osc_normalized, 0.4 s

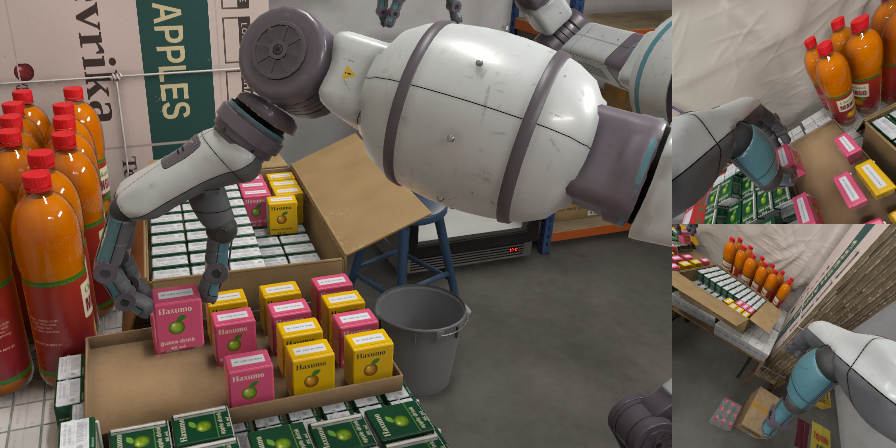R 451 -559 428, 0 0 -100, 100 0 0, 119, tips 21 -14 152, 30 130 154, 6 130 155. L 989 152 281, 5 0 -100, -100 -4 -5, 42, tips 21 -24 153, 34 -86 154, 9 -86 155. Base. Camera 992 775 622, -24 -88 -41, -96 26 0

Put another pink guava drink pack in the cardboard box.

[0.000, 0.000, 0.000, 0.000, 0.000, 0.000, -1.00, 0.000, 0.000, 0.000, 0.000, 0.000, 0.000, 0.000, 0.000, 0.000, -0.188, -0.520, 0.036, -0.001, -0.082, -0.012, 0.54, 0.000, 0.000, 0.000, 0.000, 0.000, 0.000, 0.000, 0.000, 0.000, 0.000, 0.000, 0.000]
